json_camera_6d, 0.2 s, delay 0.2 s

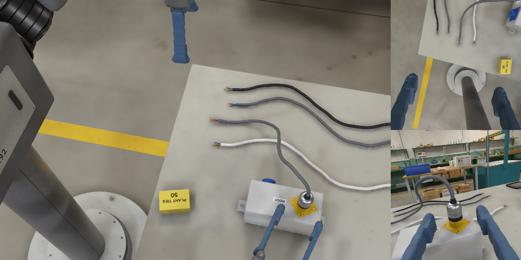R 218 195 994, 48 -72 50, 88 37 -31, 69. L -21 -206 971, 5 48 87, -13 87 -47, 124. Camera 1110, -5 -48 -87
{"right": {"position": [0.218, 0.195, 0.994], "rotation": [-0.040, -0.583, -0.811, 0.875, 0.372, -0.310], "gripper": 0.069}, "left": {"position": [-0.021, -0.206, 0.971], "rotation": [0.991, 0.087, -0.103, -0.126, 0.871, -0.474], "gripper": 0.124}}

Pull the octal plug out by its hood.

{"right": {"position": [0.224, 0.192, 1.000], "rotation": [-0.012, -0.531, -0.847, 0.847, 0.445, -0.290], "gripper": 0.069}, "left": {"position": [-0.021, -0.206, 0.971], "rotation": [0.991, 0.087, -0.103, -0.126, 0.871, -0.474], "gripper": 0.124}}
